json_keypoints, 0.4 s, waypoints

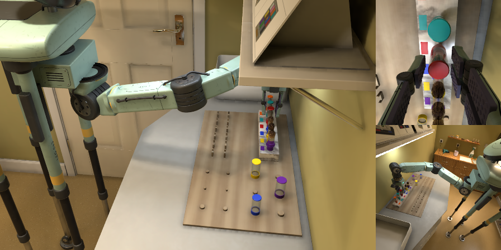R 830 175 118, 0 0 -100, 100 2 0, 35. Base. Camera 735 -1012 868, -15 81 -57, 99 16 -3
{"arm": {"points": [829.5, 174.9, 238.3, 802.2, 174.4, 118.3, 857.2, 175.4, 118.4]}, "base": [0.0, 0.0, 0.000]}

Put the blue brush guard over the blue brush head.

{"arm": {"points": [828.5, 166.6, 262.1, 801.2, 166.2, 142.0, 856.2, 167.1, 142.1]}}
